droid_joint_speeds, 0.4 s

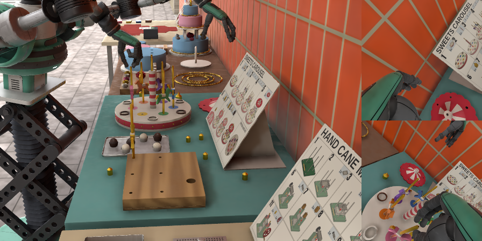R joints 119 11 -98 119 69 -75 92, 353 121 185, 0 0 -100, 93 38 0, 11, tips 15 31 125, 24 57 126, 7 56 126, -10 40 66, -22 39 59. L joints 99 49 -74 71 -101 72 -170, 656 298 260, -1 0 -100, -98 20 1, 96, tips 15 12 123, 21 -106 124, 4 -106 125, -13 -107 122, -28 -104 102. Torso joints 255. Base. Camera 858 -1389 573, -19 91 -37, 98 20 -1

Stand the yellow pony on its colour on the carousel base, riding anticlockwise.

[-0.02, 0.75, 0.09, 0.23, 0.21, 0.32, -0.95, 0.98, 0.000, 0.008, 0.000, 0.000, -0.003, -0.001, 0.000, -0.002, -0.001, 0.000, 0.000, 0.000, 0.000, 0.000, 0.000, -0.01, -0.01, -0.01, -0.01, 0.00, -0.01, 0.00, 0.00, 0.000, 0.000, 0.000, 0.000, 0.000, 0.000, 0.000, 0.000, 0.000, 0.000, 0.000, 0.000, 0.000, 0.000, 0.000, 0.006, 0.000, 0.000, 0.000]
